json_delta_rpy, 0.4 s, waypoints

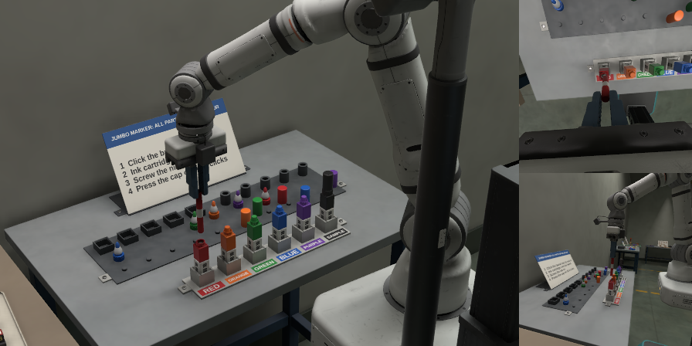R 410 296 220, 0 -1 -100, 8 -100 1, 12. Base. Camera -820 907 1036, 74 -45 -49, -52 -85 -1

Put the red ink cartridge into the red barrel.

{"arm": {"position": {"x": -2.3, "y": 2.8, "z": -46.7}, "rotation": {"roll": 0.3, "pitch": 0.1, "yaw": 0.0}, "grip": 0.09}}
